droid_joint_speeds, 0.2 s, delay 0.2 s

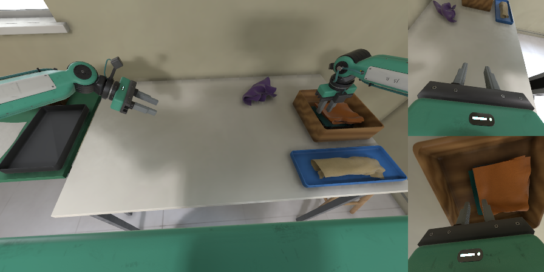R joints 100 62 -116 82 -91 76 20, 621 -533 68, 0 -14 -99, 1 -99 14, 29. L joints 89 57 -98 104 135 -46 -66, 572 149 162, 1 -82 -58, -100 -1 -1, 40. Torso joints 569. Head -3 53. Camera 129 -4 572, 60 -3 -80, -5 -100 0

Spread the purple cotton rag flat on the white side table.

[0.18, 0.11, 0.19, 0.02, 0.24, 0.27, -0.12, 0.60, 0.00, 0.00, 0.00, 0.00, 0.00, 0.00, 0.00, 0.63, 0.000, 0.00, 0.00]
